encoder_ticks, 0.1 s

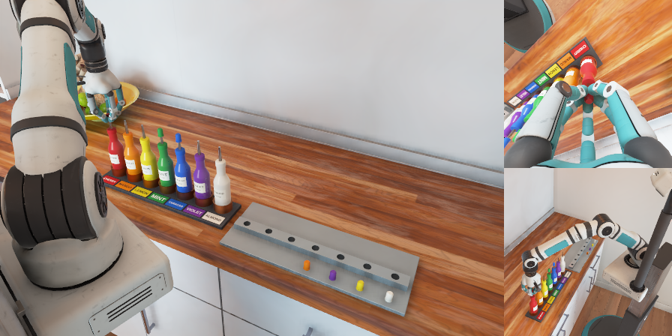R joints -60 48 69 0 63 41, 390 582 217, 0 0 -100, 95 33 0, 9, tips 0 -12 145, 13 -4 146, 8 11 146, -7 10 146, -10 -3 146. Torso joints 861. Base. Camera -40 -514 774, 56 60 -57, 73 -69 -1
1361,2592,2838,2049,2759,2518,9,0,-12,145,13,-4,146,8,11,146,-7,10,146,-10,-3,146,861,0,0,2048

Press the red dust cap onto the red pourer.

1361,2608,2838,2049,2744,2518,0,0,4,135,-10,4,129,-4,-10,130,8,-8,130,10,2,133,860,0,0,2048
